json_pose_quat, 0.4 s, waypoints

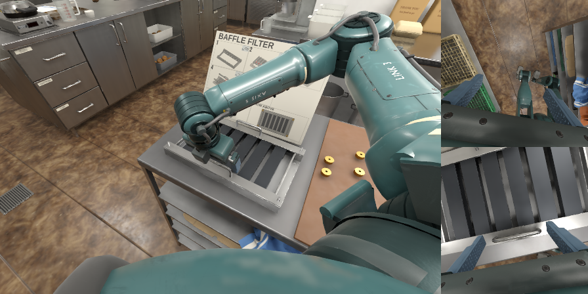R 405 -207 82, 16 -30 -94, -88 -47 0, 110. L 337 277 239, 0 1 -100, 0 -100 -1, 110. Base. Head -30 46. Camera 99 -40 490, 60 -35 -72, -50 -87 0
{"right": {"position": [0.405, -0.207, 0.082], "rotation": [0.089, 0.843, -0.508, 0.150], "gripper": 0.110}, "left": {"position": [0.337, 0.277, 0.239], "rotation": [0.004, -1.000, 0.000, 0.000], "gripper": 0.110}, "base": [0.000, 0.000, 0.000], "head": [-0.525, 0.804]}

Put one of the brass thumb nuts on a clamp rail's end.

{"right": {"position": [0.405, -0.207, 0.123], "rotation": [0.091, 0.844, -0.508, 0.149]}}
